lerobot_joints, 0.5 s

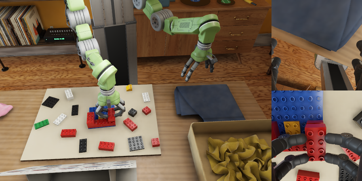R joints -9 3 36 73 121 146 48, 515 -126 66, 0 0 -100, 13 99 0, 25, tips 18 -22 131, 18 20 131, -18 20 131, -18 -21 131. L joints 21 -30 85 58 117 152 -162, 427 327 143, 0 0 -100, 20 -98 0, 126, tips 18 74 147, 18 -74 147, -18 -74 147, -18 74 147. Torso joints 728. Base. Camera 1138 -145 824, -69 15 -71, 24 97 -2
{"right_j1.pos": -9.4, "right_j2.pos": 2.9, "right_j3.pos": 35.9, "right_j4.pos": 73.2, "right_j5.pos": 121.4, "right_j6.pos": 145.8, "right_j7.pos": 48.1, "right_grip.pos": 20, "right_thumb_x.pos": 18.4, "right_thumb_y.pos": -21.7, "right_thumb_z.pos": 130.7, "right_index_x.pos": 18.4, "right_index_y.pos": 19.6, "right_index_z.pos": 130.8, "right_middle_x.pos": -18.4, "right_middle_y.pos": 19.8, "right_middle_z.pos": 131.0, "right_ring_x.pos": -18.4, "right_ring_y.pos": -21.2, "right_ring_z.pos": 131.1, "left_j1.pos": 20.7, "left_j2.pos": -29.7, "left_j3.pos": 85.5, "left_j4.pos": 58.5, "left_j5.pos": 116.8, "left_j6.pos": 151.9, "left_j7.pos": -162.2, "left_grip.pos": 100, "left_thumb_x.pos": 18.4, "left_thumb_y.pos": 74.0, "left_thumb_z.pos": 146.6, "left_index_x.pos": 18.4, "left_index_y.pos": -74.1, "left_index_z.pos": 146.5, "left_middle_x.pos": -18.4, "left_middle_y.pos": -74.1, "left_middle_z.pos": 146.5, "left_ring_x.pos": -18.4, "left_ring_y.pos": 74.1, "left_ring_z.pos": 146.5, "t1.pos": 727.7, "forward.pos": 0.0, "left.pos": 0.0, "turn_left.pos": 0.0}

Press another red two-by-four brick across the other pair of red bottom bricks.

{"right_j1.pos": -9.0, "right_j2.pos": 3.4, "right_j3.pos": 33.1, "right_j4.pos": 74.5, "right_j5.pos": 124.2, "right_j6.pos": 142.4, "right_j7.pos": 51.0, "right_grip.pos": 8, "right_thumb_x.pos": 18.4, "right_thumb_y.pos": -17.2, "right_thumb_z.pos": 128.6, "right_index_x.pos": 18.4, "right_index_y.pos": 12.1, "right_index_z.pos": 127.7, "right_middle_x.pos": -18.4, "right_middle_y.pos": 12.8, "right_middle_z.pos": 128.0, "right_ring_x.pos": -18.4, "right_ring_y.pos": -11.7, "right_ring_z.pos": 127.0, "left_j1.pos": 20.7, "left_j2.pos": -29.7, "left_j3.pos": 85.5, "left_j4.pos": 58.5, "left_j5.pos": 116.8, "left_j6.pos": 151.9, "left_j7.pos": -162.2, "left_grip.pos": 100, "left_thumb_x.pos": 18.4, "left_thumb_y.pos": 74.0, "left_thumb_z.pos": 146.6, "left_index_x.pos": 18.4, "left_index_y.pos": -74.1, "left_index_z.pos": 146.5, "left_middle_x.pos": -18.4, "left_middle_y.pos": -74.1, "left_middle_z.pos": 146.5, "left_ring_x.pos": -18.4, "left_ring_y.pos": 74.1, "left_ring_z.pos": 146.5, "t1.pos": 727.7, "forward.pos": 0.1, "left.pos": 0.1, "turn_left.pos": 0.0}
